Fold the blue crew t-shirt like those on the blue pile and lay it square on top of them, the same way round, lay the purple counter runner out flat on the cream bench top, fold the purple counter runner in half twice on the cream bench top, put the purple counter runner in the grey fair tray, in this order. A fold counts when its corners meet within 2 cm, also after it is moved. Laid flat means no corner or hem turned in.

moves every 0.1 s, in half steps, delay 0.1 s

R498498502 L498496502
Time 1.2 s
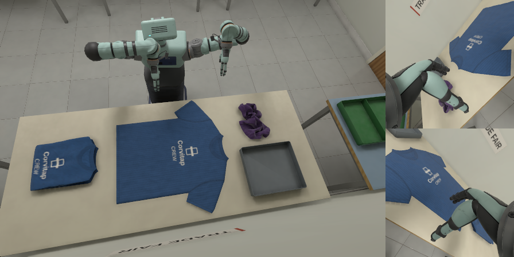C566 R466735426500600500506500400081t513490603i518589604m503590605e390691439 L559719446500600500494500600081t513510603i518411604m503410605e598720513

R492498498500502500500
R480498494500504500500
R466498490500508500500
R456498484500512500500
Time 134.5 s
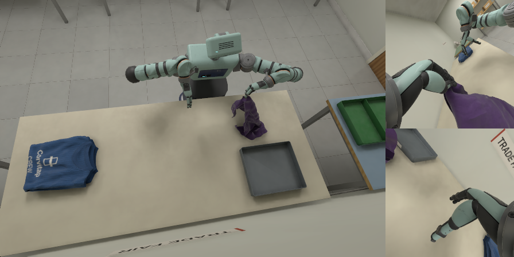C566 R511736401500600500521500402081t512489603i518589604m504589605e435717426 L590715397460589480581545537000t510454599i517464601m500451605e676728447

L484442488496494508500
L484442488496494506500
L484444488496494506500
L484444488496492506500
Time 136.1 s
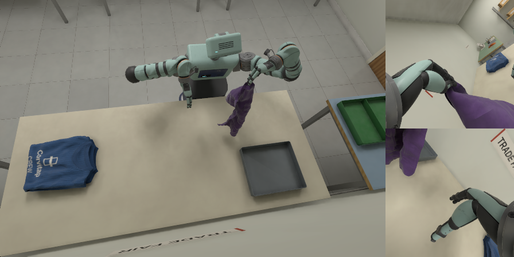C566 R511736401500600500521500402081t512489603i518589604m504589605e435717426 L576666383450578463564562546000t510454599i517464601m500451605e653704430

L488452490496494506500
L490458492496494504500
L490464494496496504500
L492470496498496504500
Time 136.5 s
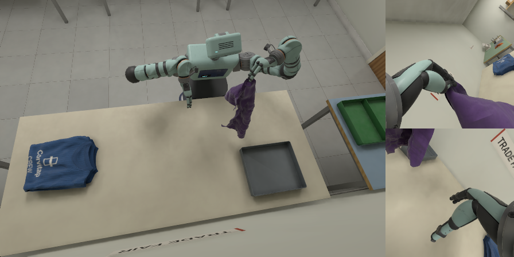C566 R511736401500600500521500402081t512489603i518589604m504589605e435717426 L573657380448576460560565546000t510454599i517464601m500451605e646699429

L496476498
L498482498498498502500
hold
hold
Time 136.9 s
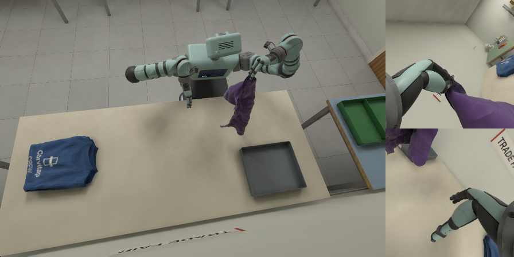C566 R511736401500600500521500402081t512489603i518589604m504589605e435717426 L572654379448575459558566547000t510454599i517464601m500451605e644697429

L502496504
hold
hold
hold
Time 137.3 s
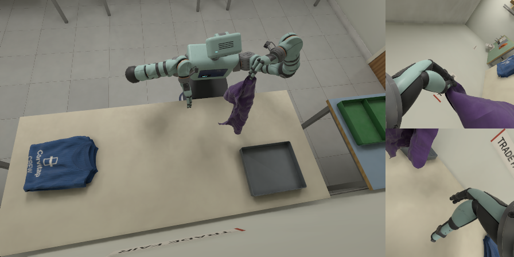C566 R511736401500600500521500402081t512489603i518589604m504589605e435717427 L572654379448575458558567547000t510454599i517464601m500451605e644697429

hold
hold
hold
hold
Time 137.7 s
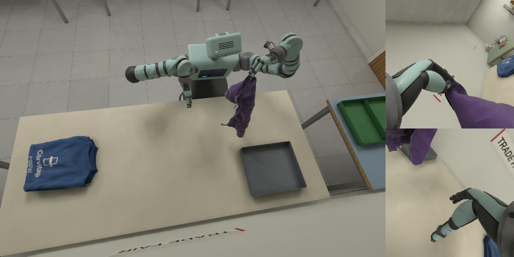C566 R511736401500600500521500402081t512489603i518589604m504589605e435717427 L572654379448575458558567547000t510454599i517464601m500451605e644697429

hold
hold
hold
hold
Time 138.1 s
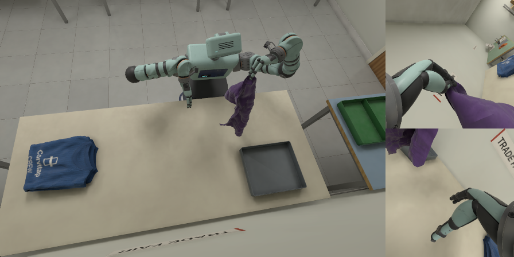C566 R511736401500600500521500402081t512489603i518589604m504589605e435717427 L572654379448575458558567547000t510454599i517464601m500451605e644697429

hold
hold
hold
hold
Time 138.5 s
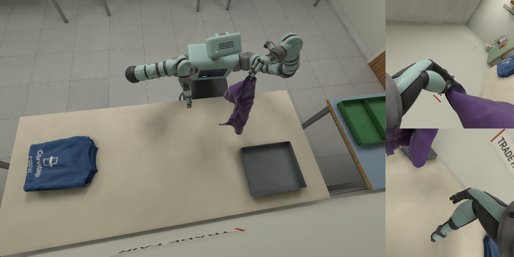C566 R511736401500600500521500402081t512489603i518589604m504589605e435717427 L572654379448575458558567547000t510454599i517464601m500451605e644697429

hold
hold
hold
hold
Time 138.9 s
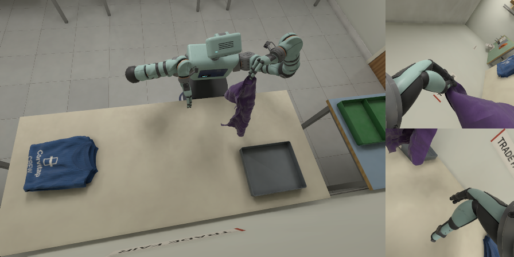C566 R511736401500600500521500402081t512489603i518589604m504589605e435717427 L572654379448575458558567547000t510454599i517464601m500451605e644697429

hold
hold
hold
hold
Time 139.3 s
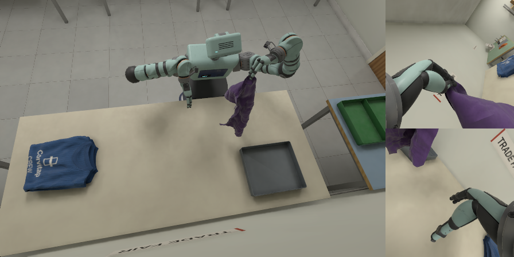C566 R511736401500600500521500402081t512489603i518589604m504589605e435717427 L572654379448575458558567547000t510454599i517464601m500451605e644697429

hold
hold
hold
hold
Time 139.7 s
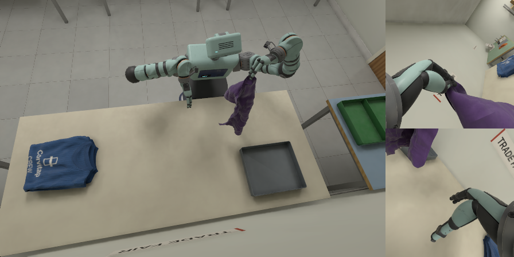C566 R511736401500600500521500402081t512489603i518589604m504589605e435717427 L572654379448575458558567547000t510454599i517464601m500451605e644697429

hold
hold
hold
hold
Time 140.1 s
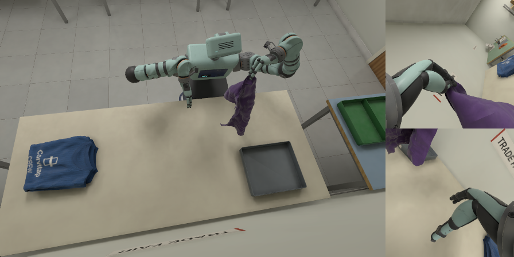C566 R511736401500600500521500402081t512489603i518589604m504589605e435717427 L572654379448575458558567547000t510454599i517464601m500451605e644697429

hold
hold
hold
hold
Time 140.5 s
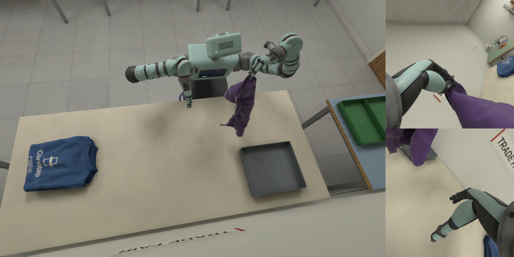C566 R511736401500600500521500402081t512489603i518589604m504589605e435717427 L572654379448575458558567547000t510454599i517464601m500451605e644697429

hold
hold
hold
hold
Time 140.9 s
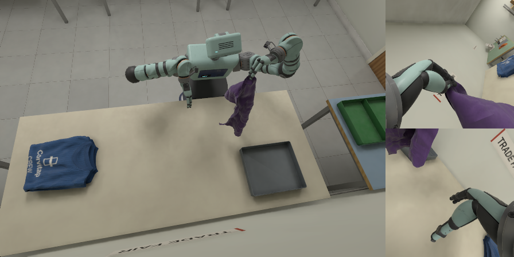C566 R511736401500600500521500402081t512489603i518589604m504589605e435717427 L572654379448575458558567547000t510454599i517464601m500451605e644697429

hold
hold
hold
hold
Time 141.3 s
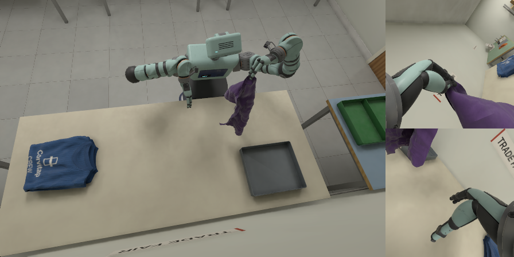C566 R511736401500600500521500402081t512489603i518589604m504589605e435717427 L572654379448575458558567547000t510454599i517464601m500451605e644697429

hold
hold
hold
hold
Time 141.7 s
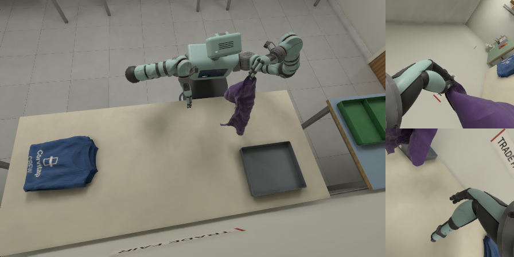C566 R511736401500600500521500402081t512489603i518589604m504589605e435717427 L572654379448575458558567547000t510454599i517464601m500451605e644697429

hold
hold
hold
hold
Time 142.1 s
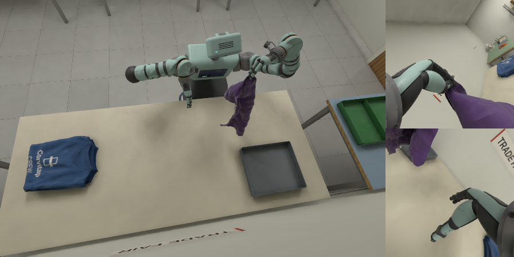C566 R511736401500600500521500402081t512489603i518589604m504589605e435717427 L572654379448575458558567547000t510454599i517464601m500451605e644697429

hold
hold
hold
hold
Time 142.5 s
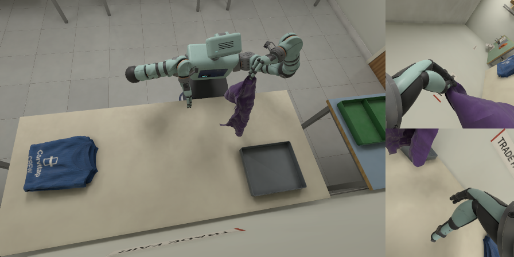C566 R511736401500600500521500402081t512489603i518589604m504589605e435717427 L572654379448575458558567547000t510454599i517464601m500451605e644697429

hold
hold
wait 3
R500494500498498498500t500501500
R500492498494494496500t500502501
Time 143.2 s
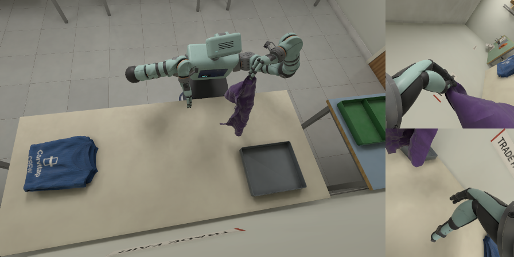C566 R511736401500600500521500402081t512489603i518589604m504589605e435717427 L572654379448575458558567547000t510454599i517464601m500451605e644697429

R502488498490490494500i500499501m500499500
R502484494488488492500t500503501i500498501m500498500
R500482492486484488500t500505501m500499500
R500480490482480486500t500513503i500493502m500495500
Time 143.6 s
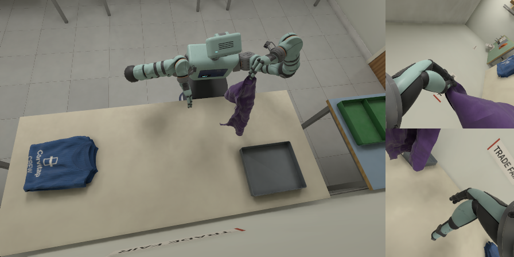C566 R511734399506600492529491405081t512492604i518587605m504588605e431719432 L572654379448575458558567547000t510454599i517464601m500451605e644697429

R500478488480480486500t500501500i500498500m499500500
R500478488482480486500t500507501i500496501m500498500
R500480490482478486500t500497499i500502499m500498500
R502480490480478486500t500501500i500499500m500499500
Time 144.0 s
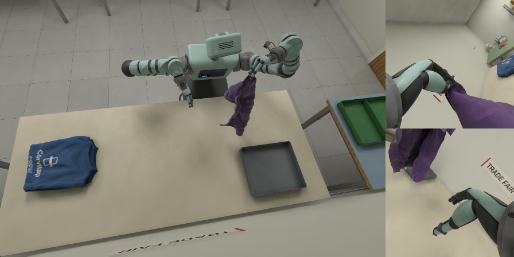C566 R511730395519596481541475412072t513500606i518583606m503586605e426715451 L572654379448575458558567547000t510454599i517464601m500451605e644697429

R502476490478478486500t501512501i500491501m500495500
R500476486480480484500t500501499i500497500
R500478484480480484500i500499499m500495500
R498480484480480486500t500499500i500500499m500498500
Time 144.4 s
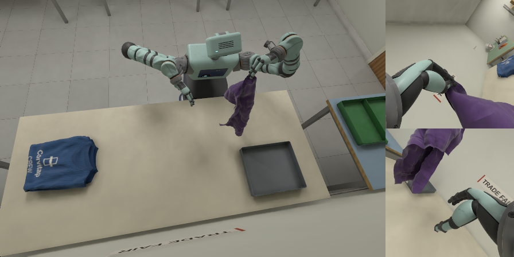C566 R512725392532590471551457425063t513504606i518578606m503581605e426711464 L572654380448575458558567547000t510454599i517464601m500451605e644697429

R498480488482480486500t500498499i500501499m500498500
R500478490482478486500t500501500i500499500m500499500
R500478488480478486500t500508500i500494501m500496500
R500480486480480486500t500500499i500498500m500498500
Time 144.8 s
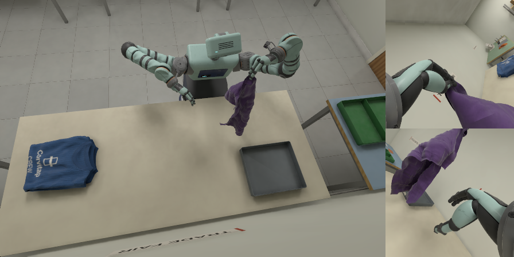C566 R512722388545582466556444439064t513502605i518578605m503579605e425713465 L572654379448575458558567547000t510454599i517464601m500451605e644697429

R500482486480480486500t500499500
R500480488480480488500t500509500i500494500m500496500
R500482488482484490500t500502500i500499500m500498500
R500486490486486492500t500502500i500498500
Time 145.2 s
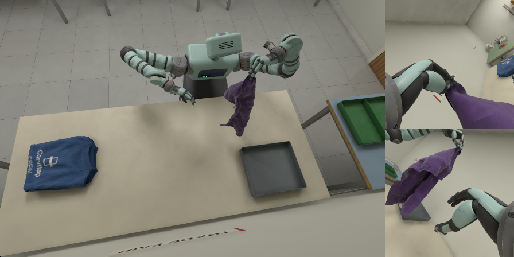C566 R512717385559571463557430457057t513506605i518574606m503576605e423718462 L572654379448575458558567547000t510454599i517464601m500451605e644697429

R502488494490490494500t500511498i500492499m500494499
R502490498492492496500t500501500i500499500m500499500
Rt500496500m500499500
hold
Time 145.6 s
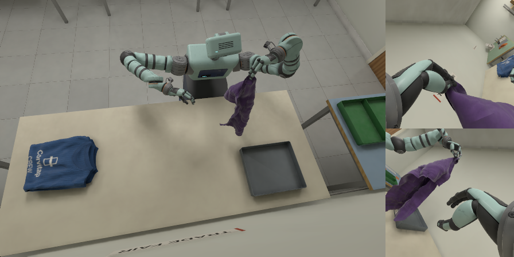C566 R512715383567564462556424469046t513513605i518569605m503572605e422723457 L572654379448575458558567547000t510454599i517464601m500451605e644697429

R502498504500500500500
hold
hold
R502496502
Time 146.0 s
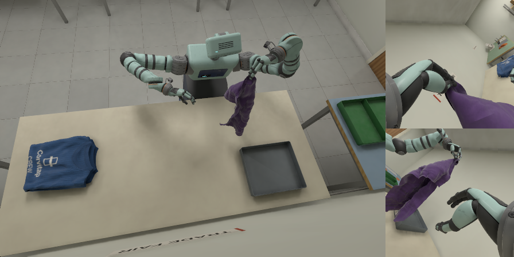C566 R512715383567564463556424469052t513507605i518572606m503572605e422723457 L572654379448575458558567547000t510454599i517464601m500451605e644697429

hold
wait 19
L502498504500498500500
L500498502500494500500
L500496502498492500500e504494508
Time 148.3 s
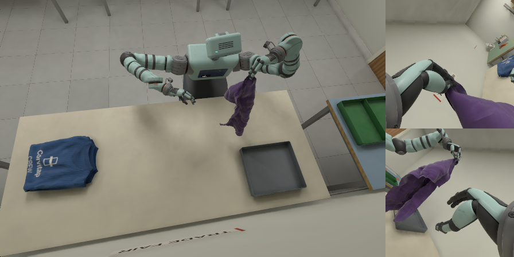C566 R512715383567564463556424469053t513507605i518572606m503572605e422723457 L572654379449575458558567548000t510454599i517464601m500451605e644697429

L500496502498490500500
L500496500500488500500
L500496500500488500500
L498498498498484500500
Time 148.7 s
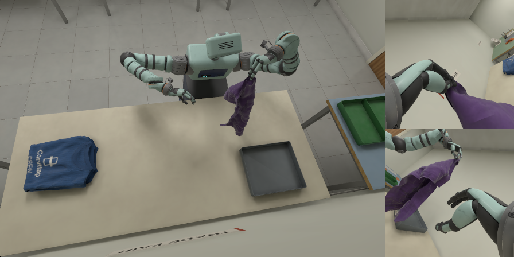C566 R512715383567564463556424469053t513507605i518572606m503572605e422723457 L571654378453574453553567552000t510454599i517464601m500451605e645694432

L498496498498482500500
L498496500500482500500
L498496498498480500500
L496496498498476500500
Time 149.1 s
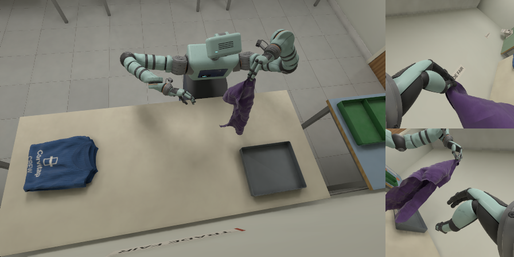C566 R512715383567564463556424469053t513507605i518572606m503572605e422723457 L571654377460574446545567559000t510454599i517464601m500451605e644692434

L496496496498474502500
L496496496498474502500
L496496496498474500500
L496496496498472500500
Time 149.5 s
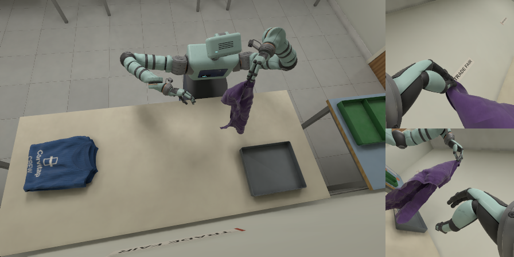C566 R512715383567564463556424469053t513507605i518572606m503572605e422723457 L570654375471573438532568566000t510454599i517464601m500451605e641688436

L496496496500472500500
L496496496500472500500
L494496494498472500500
L494496494498472500500
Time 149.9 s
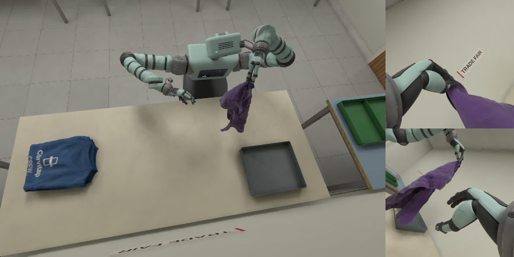C566 R512715383567564463556424469053t513507605i518572606m503572605e422723457 L569653373485573433517569571000t510454599i517464601m500451605e635683437

L496496494498472500500
L496496496498472500500
L496496494498472500500
L496496494498472500500e458494490
